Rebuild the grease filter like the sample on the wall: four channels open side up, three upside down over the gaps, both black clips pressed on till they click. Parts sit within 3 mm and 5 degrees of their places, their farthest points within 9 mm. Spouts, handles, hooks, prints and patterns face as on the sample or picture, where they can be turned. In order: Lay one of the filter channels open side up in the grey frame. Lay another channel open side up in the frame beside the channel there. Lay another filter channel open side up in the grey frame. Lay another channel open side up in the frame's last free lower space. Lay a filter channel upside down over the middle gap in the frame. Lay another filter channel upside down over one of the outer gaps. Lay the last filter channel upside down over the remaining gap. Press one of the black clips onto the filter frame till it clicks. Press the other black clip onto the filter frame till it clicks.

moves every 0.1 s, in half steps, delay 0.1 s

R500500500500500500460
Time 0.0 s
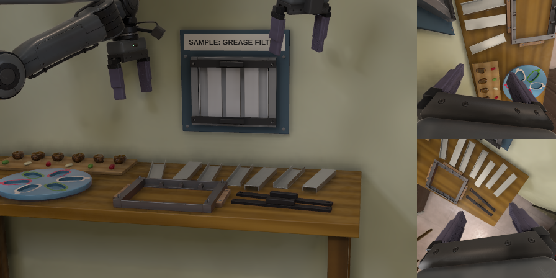C513 R545540605489598518587500548094e566448524 L455570659510599497449503414094e392548600

R500510504502504499460
R496524512506508500460
R493544520511514502500
R491562531516522502500
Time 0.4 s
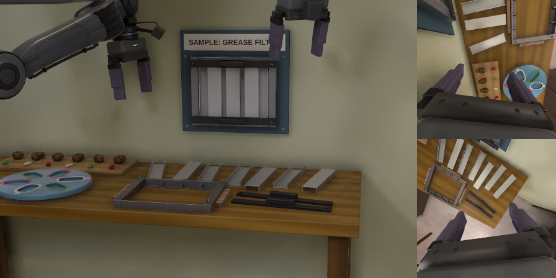C513 R545545608490597523590499543079e567451525 L455570659510599497449503414094e392548600

R491574538518528502460
R490578540520530501460
R490580540522530500464
R492580540522530500500
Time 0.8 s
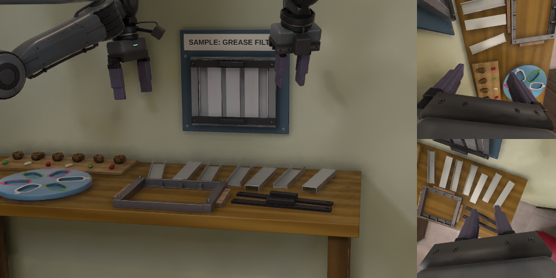C513 R542562617496592538597495522021e570463529 L455570659510599497449503414094e392548600

R492580540522530500500
R492580540522530500500
R492580540522530500500
R494580539522530500500
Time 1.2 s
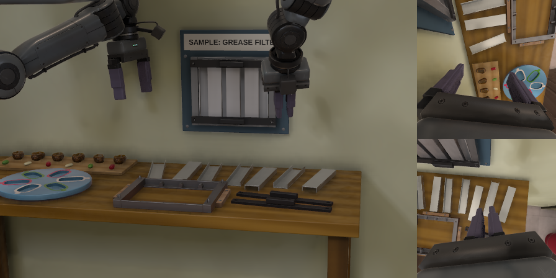C513 R541580625505585552600494499014e571480533 L455570659510599497449503414094e392548600

R496580538522530500500
R501580536522530500500
R505578535522530500500
R509574533519528499500
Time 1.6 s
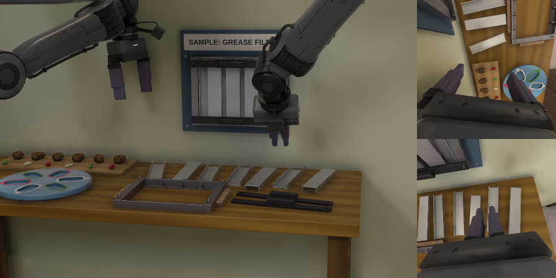C513 R541598634518576562597497475014e566502536 L455570659510599497449503414094e392548600

R510560526514522499500
R510542520513516499500
R508524510508510499500
R503510503
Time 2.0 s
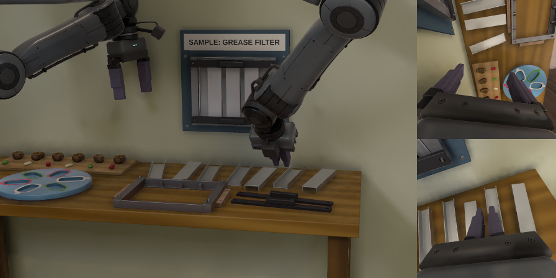C513 R542608638526571566593500463014e560514538 L455570659510599497449503414094e392548600

hold
hold
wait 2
R504510509
R506520515
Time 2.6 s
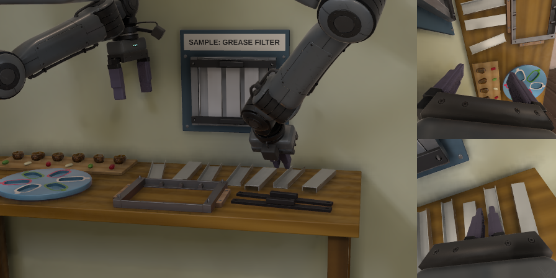C513 R543608638527570566593500463014e560515538 L455570659510599497449503414094e392548600

R503524514501500502500
R501522508501500502496
R501514504
R501508502
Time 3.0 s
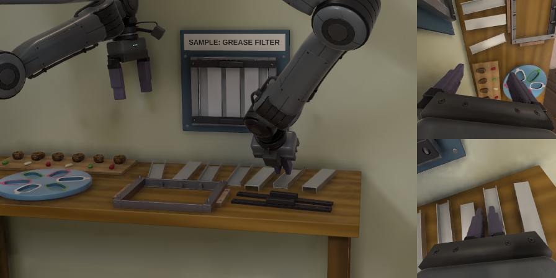C513 R543613641526570566593500463014e558519540 L455570659510599497449503414094e392548600

hold
hold
hold
hold
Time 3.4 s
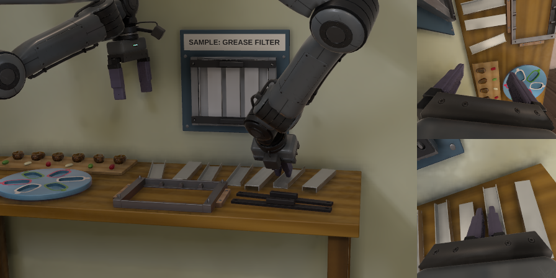C513 R543614641526570566593500463014e558519540 L455570659510599497449503414094e392548600

hold
R500500500500500500497
hold
R500500500500500500497
